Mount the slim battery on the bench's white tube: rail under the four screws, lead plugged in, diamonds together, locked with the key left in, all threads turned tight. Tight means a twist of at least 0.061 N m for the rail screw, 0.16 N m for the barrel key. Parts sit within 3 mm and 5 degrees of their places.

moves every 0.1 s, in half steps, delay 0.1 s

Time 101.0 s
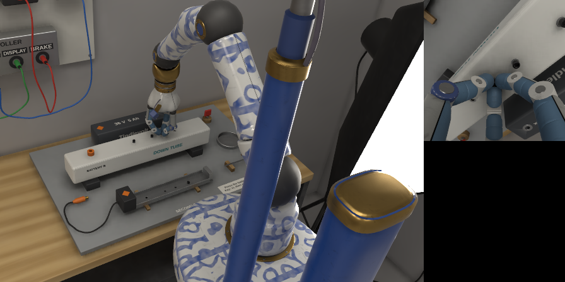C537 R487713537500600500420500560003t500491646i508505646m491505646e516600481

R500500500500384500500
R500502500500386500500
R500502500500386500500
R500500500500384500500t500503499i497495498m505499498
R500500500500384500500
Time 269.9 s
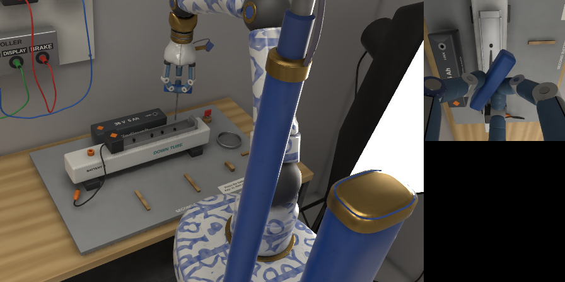C537 R496678542500600498503498400009t500482645i505508642m495508642e538590479

R500528500
R500526500
R502520499
R500514500
R500510500
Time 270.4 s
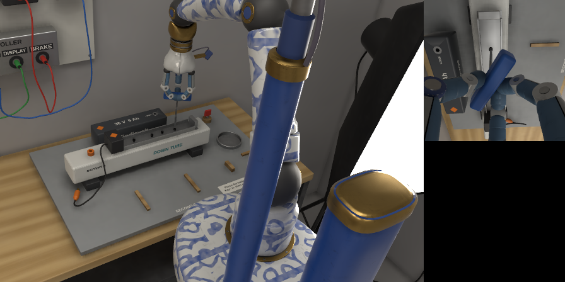C537 R496685542501600498503498400009t500482645i505508642m495508642e538592481

R500508500
R500506500
hold
hold
R498500501500548500500
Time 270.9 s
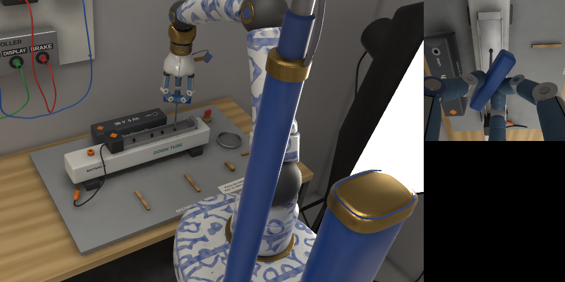C537 R496687542500600498503498400009t500482645i505508642m495508642e538592481

R496500502500596500500
R496500502500612500500
R496500502500614500500
R497500504500616500500
R497500504500614500500
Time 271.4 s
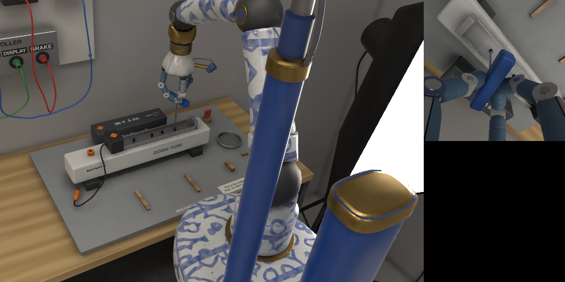C537 R495687542499600498431498428009t500482645i505508642m495508642e534592480

R498500505500614500500
R500500504500614500500
R500500504500614500500
R502500504500614500500
R502500504500614500500e475500488
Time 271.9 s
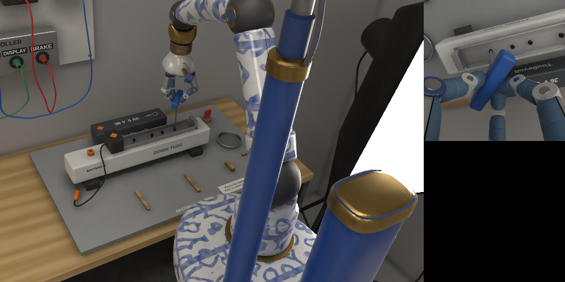C537 R495687544498600500404498528009t500482645i505508642m495508642e529591477

R504500503500614500500
R504500503500614500500
R505500502500612500500
R504500500500614500500
R504500498500614500500
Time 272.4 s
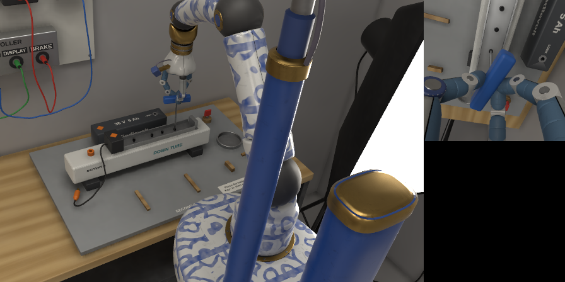C537 R496687545499600501480498598009t500482645i505508642m495508642e524592474

R504500498500614500500
R504500498500606500500
R504500498500566500500
R502500499
hold
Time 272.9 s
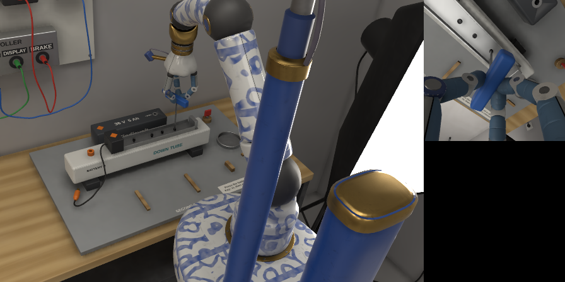C537 R497687544501600501568498573009t500482645i505508642m495508642e519593472

R500500500500500500500
hold
R500500500500504500500
R500500500500522500500
R499500498500540500500
R501500497500548500500
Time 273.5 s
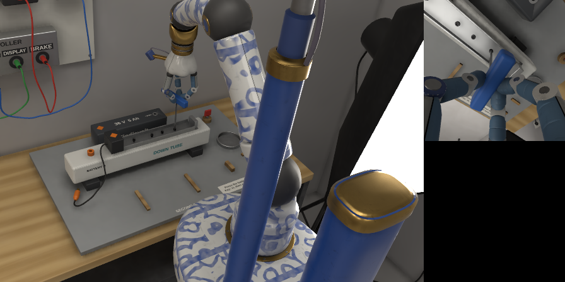C537 R497687544501600501576498565009t500482645i505508642m495508642e518593472

R501500497500550500500
R501500497500550500500
R502500499500550500500
R501500497500548500500
R501500497500548500500
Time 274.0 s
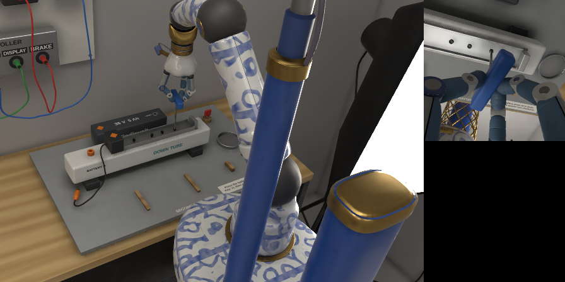C537 R497687544502600501596498527009t500482645i505508642m496508642e515593471

R501500497500550500500m530477465
R499500498500550500500e481508495
R499500498500550500500
R499500498500548500500
R499500498500536500500
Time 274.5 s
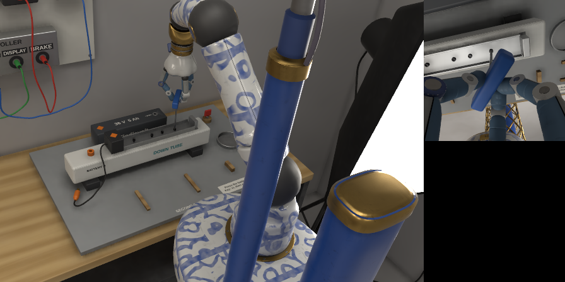C537 R497687543502600500597498476009t500482645i505508642m496508641e511595469

R500500500500522500500
R500500500500492500500
hold
hold
hold
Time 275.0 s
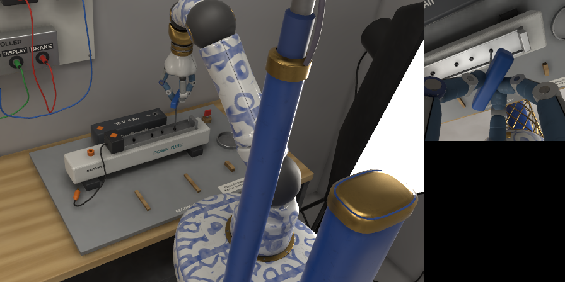C537 R497687543502600500595498470009t500482645i506508642m496508641e511595469

hold
R500500500500514500500
R500500500500526500500
R500500500500518500500
hold
R500500500500502500500
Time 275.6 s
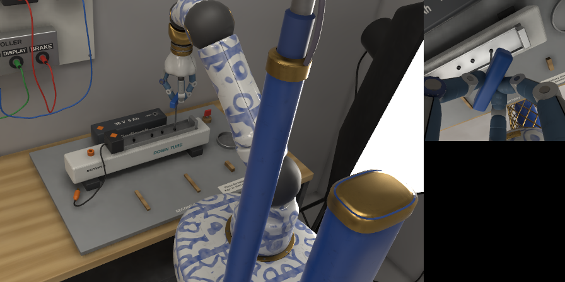C537 R497687543502600499591498459009t500482645i506508642m497509641e510596469

hold
R500500500500500500500
R503500501500486500500
R503500501500474500500
R500498500501482502500
R500496500
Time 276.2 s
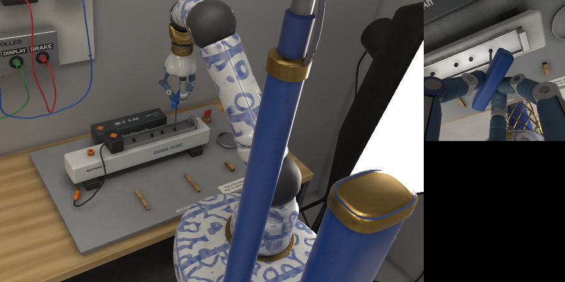C537 R497687543502600500596499471009t500482645i506508642m496508641e511595469

R500490500500500500500
R500484500500492500500
R498474501500454500500
R497470499500414500500
R494484501500396500500
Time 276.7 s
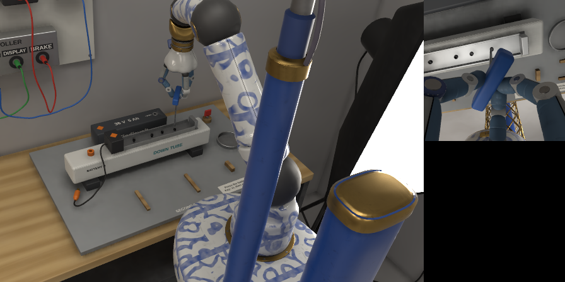C537 R497683543501600501600499505009t500482645i506508642m496508641e515593468

R492492502500394500500
R491496500500394500500
R490496499498392501500
R492496498498392501500
R490496499500392500500
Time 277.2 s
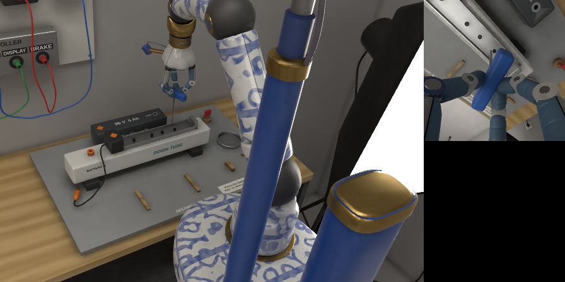C537 R494681543500600501548499588009t500482645i506508642m496508641e521591470

R489496497500392500500
R489496497500394500500
R489496497498394501500
R490496494498392501500
R490496494500392500500
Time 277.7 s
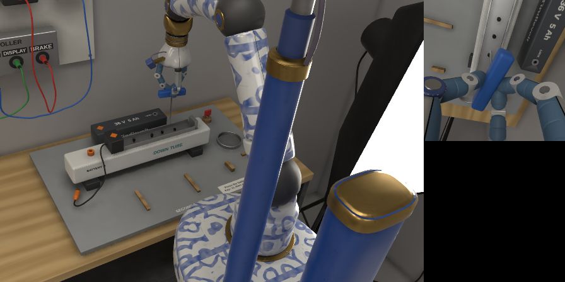C537 R491680542498600500449499586009t500482645i506508642m496508641e525590473

R489496492500392500500
R491496491500392500500
R492496490500394500500
R492496490498394501500
R493496492498392501500e506500503
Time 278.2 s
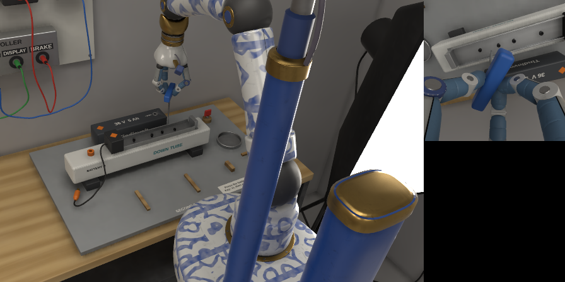C537 R489679540499600498400499501009t500482645i506508642m496508641e529590474

R495496491500392500500
R495496491500392500500
R497496490500392500500
R498496492500394500500
R498496492500394500500
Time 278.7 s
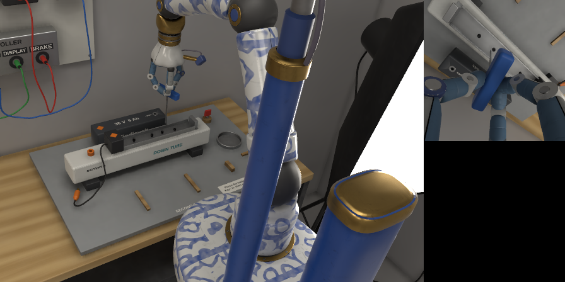C537 R488678537500600498447498415009t500482645i506508642m496508641e532590475

R499496494500392500500
R500496496500392500500
R498496496500400500500
R499496498498440501500
R500498500500480500500
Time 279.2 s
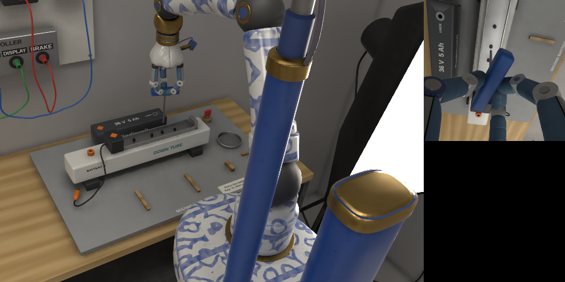C537 R487677536502600499530498405009t500482645i506508642m496508641e534589476

hold
R499500498500500500500
R500502500
R500512500498492501500
R500522500498486501500
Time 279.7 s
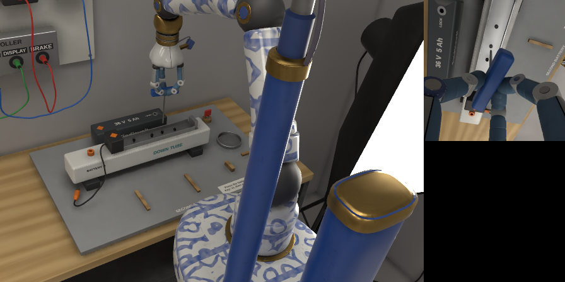C537 R487679536502600498536498407009t500482645i506508642m496508641e535590477

R500526500
R502526499
R502520499
R500514500
R500510500
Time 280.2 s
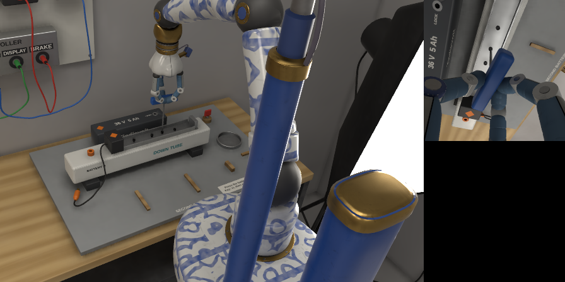C537 R487685536501600498539497408009t500482645i506508642m496508641e534591479

R500510500501506502500
R500506500500542500500
R497506499500580500500
R493506499500598500500
R496504500500602500500
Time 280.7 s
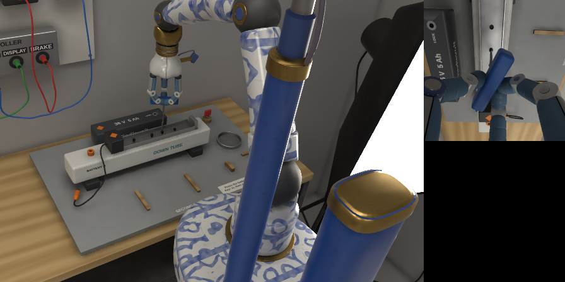C537 R486685536500600498490498400009t500482645i506508642m496508641e532591478

R496504502500602500500
R496504502499594498500
R498504501499558498500
R498504501498522501500
hold
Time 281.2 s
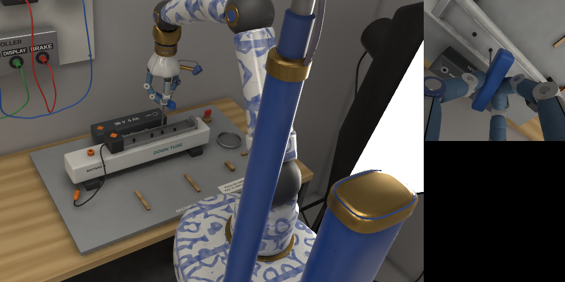C537 R486685536499600498433498426009t500482645i506508642m496508641e530591477

hold
R499500498
R502494499500492500500
R502486499500456500500
R504480498500420500500
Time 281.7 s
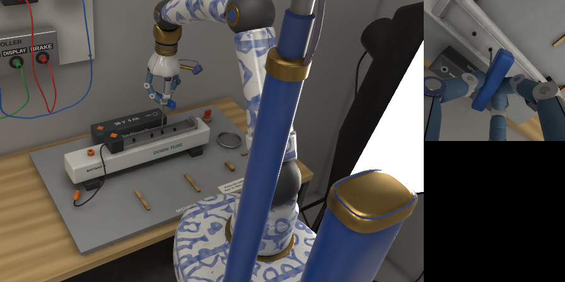C537 R486685536499600498437498422009t500482645i506508642m496508641e530591476

R504478498500404500500e510496497
R505478497500400500500
R504476498500398500500
R505478502500408500500
R504488503500444500500
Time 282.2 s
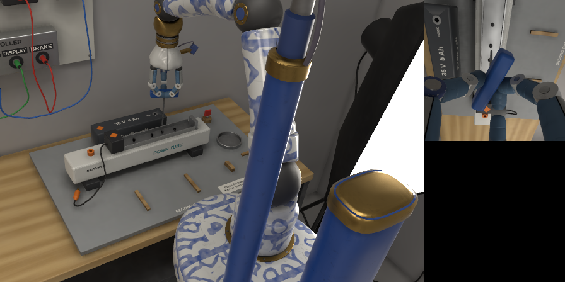C537 R487679536501600498524498403009t500482645i506508642m496508641e533590476

R500496500500480500500
hold
hold
R502512499
R502522499502500499500
